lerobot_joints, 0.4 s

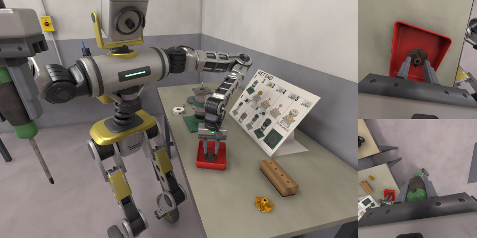R joints 155 52 -125 92 -53 109 63, 374 -314 449, -1 0 -100, -50 -87 1, 32. L joints 78 64 -110 135 63 -72 29, 277 221 39, 0 0 -100, -73 -68 0, 34. Torso joints 368. Base. Camera 700 -292 565, -68 55 -49, 64 77 -2
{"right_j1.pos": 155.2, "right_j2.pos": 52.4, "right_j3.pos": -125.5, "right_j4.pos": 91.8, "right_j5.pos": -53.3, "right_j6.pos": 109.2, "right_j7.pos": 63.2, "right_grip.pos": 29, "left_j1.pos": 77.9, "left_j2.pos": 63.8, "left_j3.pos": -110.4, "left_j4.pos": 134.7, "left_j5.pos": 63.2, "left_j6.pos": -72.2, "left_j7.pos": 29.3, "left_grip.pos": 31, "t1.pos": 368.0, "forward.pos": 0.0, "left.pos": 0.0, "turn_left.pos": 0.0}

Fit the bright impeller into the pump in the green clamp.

{"right_j1.pos": 155.0, "right_j2.pos": 52.7, "right_j3.pos": -125.6, "right_j4.pos": 92.4, "right_j5.pos": -53.6, "right_j6.pos": 108.8, "right_j7.pos": 63.3, "right_grip.pos": 21, "left_j1.pos": 85.4, "left_j2.pos": 61.2, "left_j3.pos": -105.9, "left_j4.pos": 130.8, "left_j5.pos": 75.0, "left_j6.pos": -76.3, "left_j7.pos": 25.0, "left_grip.pos": 31, "t1.pos": 371.7, "forward.pos": -0.1, "left.pos": -0.1, "turn_left.pos": 0.0}
